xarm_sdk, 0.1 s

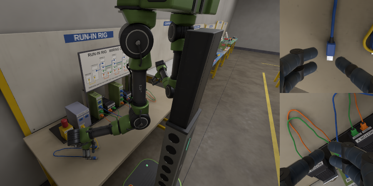R 345 -447 244, 41 8 -91, 41 88 26, 6, tips 0 -12 146, 12 11 146, -12 11 147. L 294 360 59, -11 -6 -99, 49 -87 0, 25, tips 0 21 145, 12 -21 146, -12 -20 146. Base. Camera -254 650 843, 50 -71 -50, -80 -59 5
right.set_servo_cartesian([345.0, -447.0, 243.7, 164.0, 19.3, 149.7])
right.set_gripper_position(37)
right.move_thumb(0.0, -11.8, 145.6)
right.move_index(11.5, 10.7, 146.3)
right.move_middle(-11.5, 10.9, 146.5)
left.set_servo_cartesian([294.3, 360.2, 58.7, -179.9, 6.9, 29.0])
left.set_gripper_position(168)
left.move_thumb(0.0, 21.4, 145.3)
left.move_index(11.5, -20.7, 146.4)
left.move_middle(-11.5, -20.4, 146.3)
base.move(0.0, 0.0, 0.0)

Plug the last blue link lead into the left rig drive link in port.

right.set_servo_cartesian([344.8, -447.2, 243.7, 163.9, 19.3, 149.6])
right.set_gripper_position(39)
right.move_thumb(0.0, -11.7, 145.7)
right.move_index(11.5, 10.6, 147.1)
right.move_middle(-11.5, 10.6, 145.9)
left.set_servo_cartesian([296.1, 358.2, 51.2, -179.9, 6.9, 30.0])
left.set_gripper_position(170)
left.move_thumb(0.0, 21.4, 145.4)
left.move_index(11.5, -21.0, 146.5)
left.move_middle(-11.5, -21.1, 146.3)
